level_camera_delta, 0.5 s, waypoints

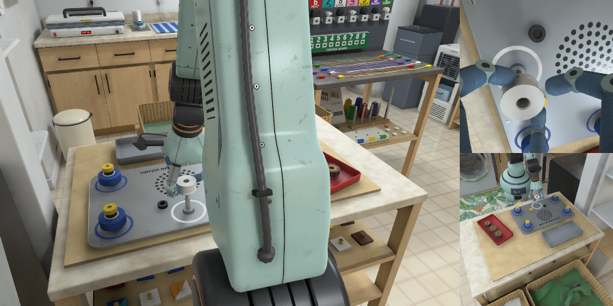R -110 431 609, -17 97 17, 29 -11 95, 38, tips 0 -32 135, 16 9 128, -24 17 133. Base. Camera 524, 0 50 86, 100 0 0

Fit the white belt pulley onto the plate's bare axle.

R500507501501500496485t500511495i500499500m506488495 B500500500
